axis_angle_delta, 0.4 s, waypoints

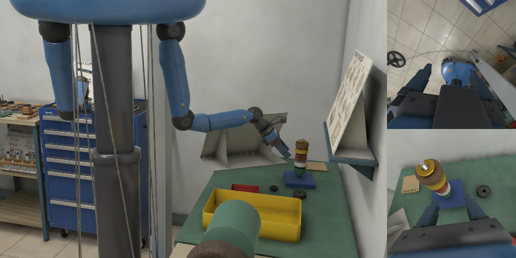R 106 -731 976, -12 -66 -74, -97 24 -5, 62. L 523 200 998, 0 0 -100, 0 -100 0, 94. Base. Camera -1531 -89 1568, 95 -13 -28, -13 -99 2

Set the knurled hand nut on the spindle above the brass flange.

right position: -4.5 4.7 -7.8; rotation: 0.96 -0.26 -0.09 31.0; gripper: 5.3
left position: 0.0 -0.1 0.0; rotation: 0.94 -0.35 -0.01 0.1
base: 0.0 0.0 0.0
